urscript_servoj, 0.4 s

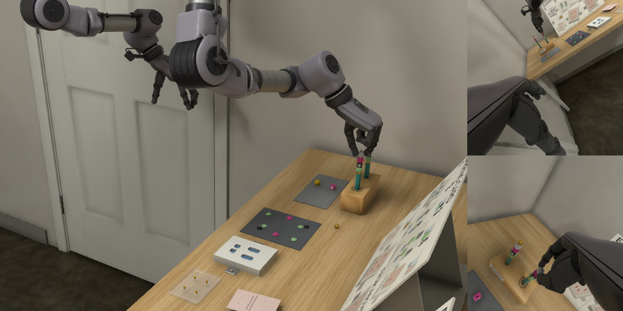R joints -29 18 106 -21 -60 73, 295 -437 152, 3 0 -100, 60 -80 2, 2, tips 15 34 124, 21 58 125, 5 44 64, -12 42 57, -27 39 52. L joints -43 -6 126 31 -68 -73, 160 156 136, 0 0 -100, -50 86 0, 96, tips 15 12 123, 26 -105 124, 5 -106 125, -16 -106 122, -40 -102 103. Torso joints 687. Base. Camera -699 -1166 699, 58 70 -42, 77 -64 1
servoj([-0.5013, 0.3164, 1.8522, -0.3580, -1.0386, 1.2756]) # right
rq_move(250) # right
set_thumb([0.015, 0.034, 0.124]) # right
set_index([0.021, 0.058, 0.125]) # right
set_middle([0.005, 0.044, 0.064]) # right
set_ring([-0.012, 0.042, 0.057]) # right
set_little([-0.027, 0.039, 0.052]) # right
servoj([-0.7557, -0.1023, 2.1910, 0.5474, -1.1831, -1.2685]) # left
rq_move(0) # left
set_thumb([0.015, 0.012, 0.123]) # left
set_index([0.026, -0.105, 0.124]) # left
set_middle([0.005, -0.106, 0.125]) # left
set_ring([-0.016, -0.106, 0.122]) # left
set_little([-0.040, -0.102, 0.103]) # left
set_torso([0.687])
set_base([0.000, 0.000, 0.0000])

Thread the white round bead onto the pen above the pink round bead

rq_move(100) # right
set_thumb([0.014, -0.004, 0.125]) # right
set_index([0.025, 0.095, 0.127]) # right
set_middle([0.005, 0.077, 0.123]) # right
set_ring([-0.012, 0.041, 0.062]) # right
set_little([-0.028, 0.039, 0.056]) # right
set_base([0.000, 0.000, -0.0003])
